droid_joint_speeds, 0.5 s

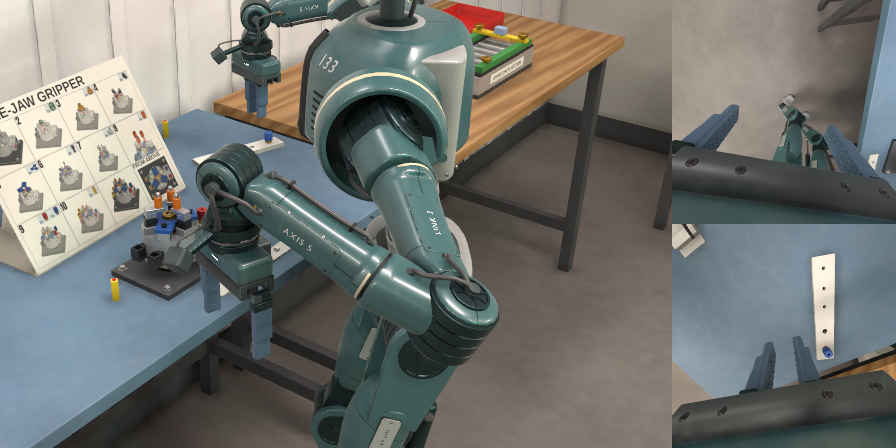R joints 90 108 -101 113 -94 80 -36, 271 -520 141, 0 0 -100, 66 -75 0, 24. L joints -44 66 65 135 91 -115 61, 232 420 238, -1 -1 -100, 58 -82 0, 110. Torso joints 482. Base. Camera 128 1432 945, -2 -87 -48, -100 0 3

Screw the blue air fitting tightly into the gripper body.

[-0.04, -0.03, -0.15, -0.77, 0.16, -0.22, -1.07, 0.78, 0.00, 0.00, 0.01, 0.00, 0.01, -0.01, 0.00, 0.00, -0.002, 0.000, 0.000, 0.000]
